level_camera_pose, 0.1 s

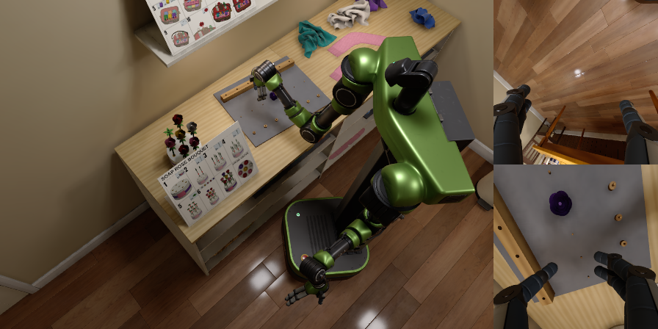R 68 1419 1151, 1 100 -1, 34 -1 -94, 53, tips 0 -36 145, 12 35 147, -12 35 146. L 250 1562 190, -30 88 -37, 94 33 2, 126, tips 0 75 145, 12 -74 147, -12 -74 147. Base. Camera 2367, 1 88 47, 100 -1 0
R517855538501600499534499406053t500500500i500500500m500500500 L562891298470588463594533502126t500500500i500500500m500500500 B500500500

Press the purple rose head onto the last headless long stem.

R529860546500600500529500404054
